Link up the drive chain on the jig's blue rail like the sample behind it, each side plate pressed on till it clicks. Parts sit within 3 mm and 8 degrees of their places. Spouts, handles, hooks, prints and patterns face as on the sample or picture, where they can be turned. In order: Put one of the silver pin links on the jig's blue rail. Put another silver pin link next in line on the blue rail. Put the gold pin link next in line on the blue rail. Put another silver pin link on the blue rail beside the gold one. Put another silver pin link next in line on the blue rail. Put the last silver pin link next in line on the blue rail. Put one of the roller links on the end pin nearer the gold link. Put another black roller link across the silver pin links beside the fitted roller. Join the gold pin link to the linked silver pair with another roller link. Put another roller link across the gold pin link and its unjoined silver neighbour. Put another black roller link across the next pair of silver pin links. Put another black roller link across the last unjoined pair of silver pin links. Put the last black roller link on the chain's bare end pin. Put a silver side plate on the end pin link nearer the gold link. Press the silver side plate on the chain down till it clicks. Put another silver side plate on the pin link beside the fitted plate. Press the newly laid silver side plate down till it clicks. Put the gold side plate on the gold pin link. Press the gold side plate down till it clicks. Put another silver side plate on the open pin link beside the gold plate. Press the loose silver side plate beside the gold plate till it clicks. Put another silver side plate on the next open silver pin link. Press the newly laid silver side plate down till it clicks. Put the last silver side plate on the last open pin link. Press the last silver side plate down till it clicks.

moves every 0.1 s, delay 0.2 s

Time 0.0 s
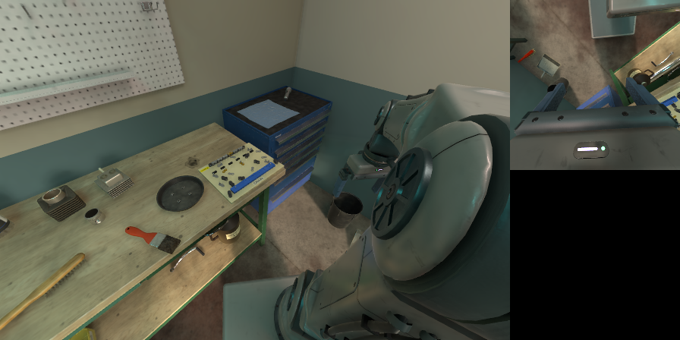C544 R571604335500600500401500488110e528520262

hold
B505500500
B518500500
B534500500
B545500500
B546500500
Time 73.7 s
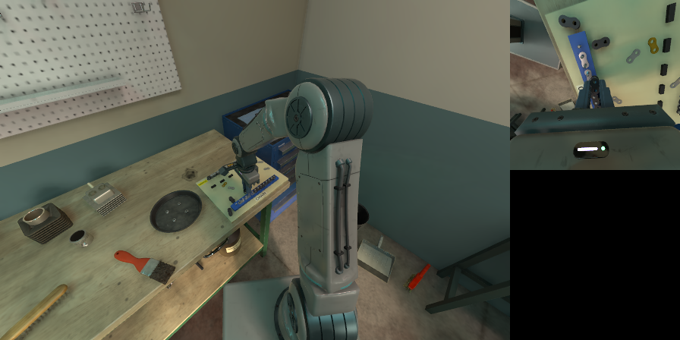C544 R491647372500600500437500578014e524531313

R503500499500497500500
hold
hold
hold
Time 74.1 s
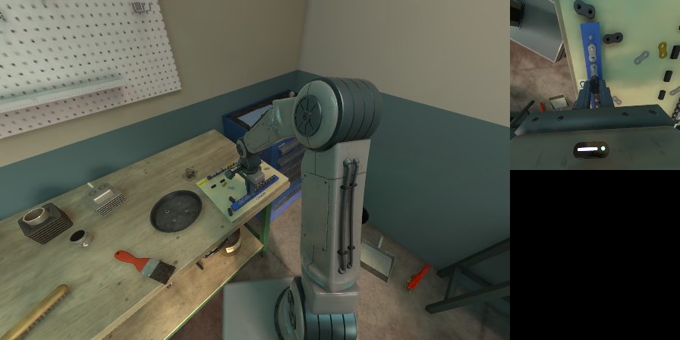C544 R494647372500600500431500573014e526531313

R500502501
R500504501
R501506501
R500507500
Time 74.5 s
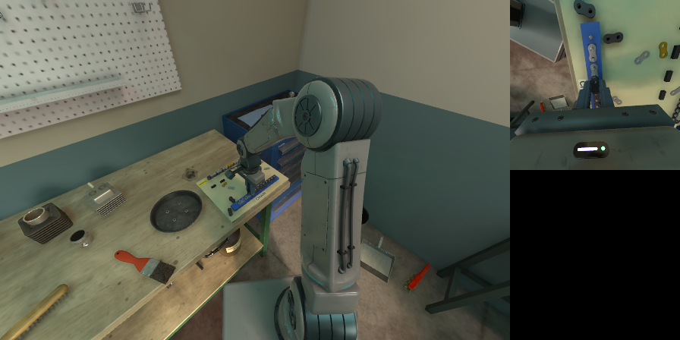C544 R493648372500600500432500573014e526531314

R500509500
R500511500
R500508500
R500503500
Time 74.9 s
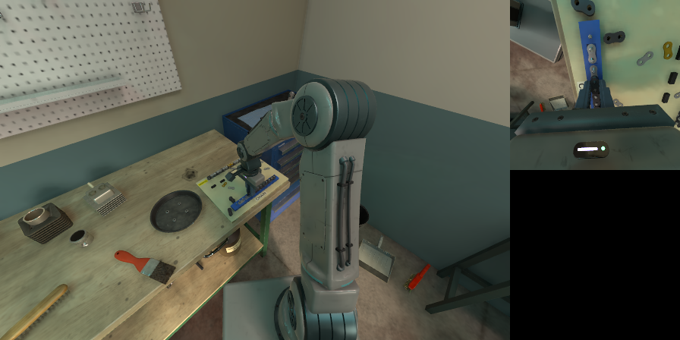C544 R494652372500600500432500573014e525533316

hold
hold
R500502500500500500510
R500502500500500500507
R500501500
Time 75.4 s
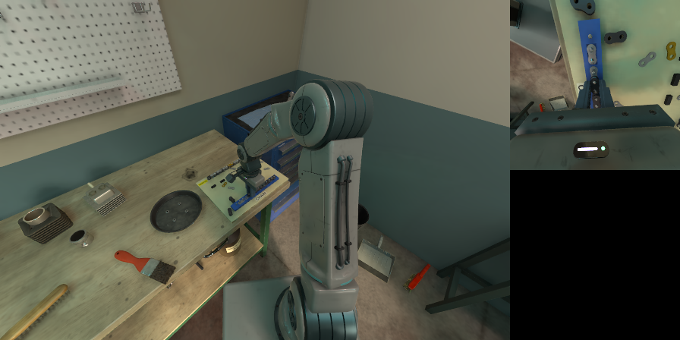C544 R494653372500600500431500573023e525533317

hold
R500496500
R500490500
R499486500500497500500
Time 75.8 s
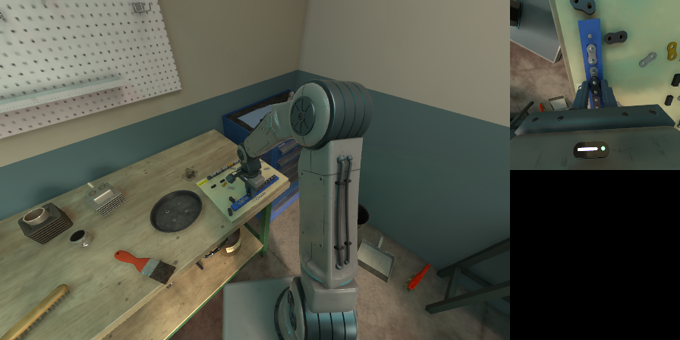C544 R494653372500600500431500573021e525533317

R497488499500491500500
R493493498500484500500
R490496497500475500500
R486497496500467500500
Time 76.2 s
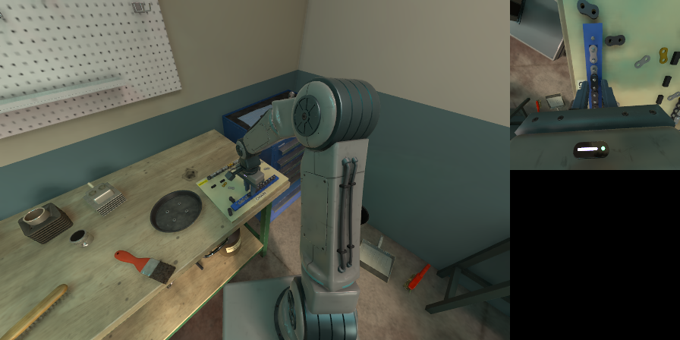C544 R492648372500600500423500564021e526531314

R484497495500462500500
R483498495500459500500
R482500494500457500500
R482501495500457500500e504505510
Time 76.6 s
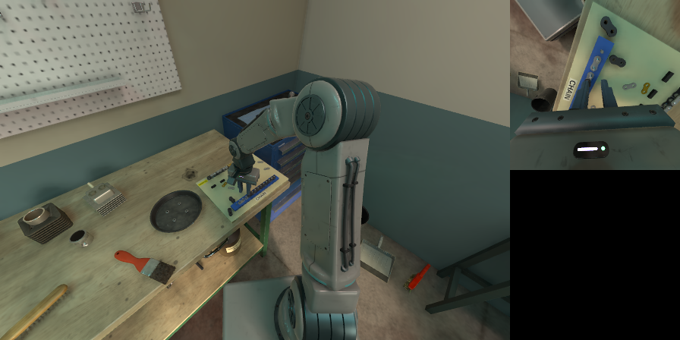C544 R486647370500600500401500515021e527532315

R483502495500460500500e505506511
R485502496500464500500e503506510
R486502496500468500500e502506509
R488502497500473500500
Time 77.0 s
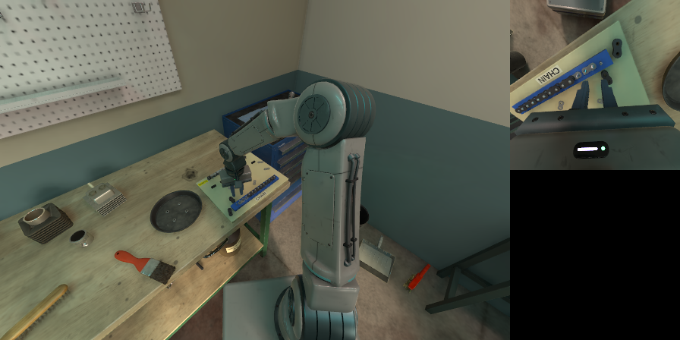C544 R478648368500600500410500457021e528534319

R492502497500479500500
R495501498500486500500
R497501499500492500500
R498501500500496500500
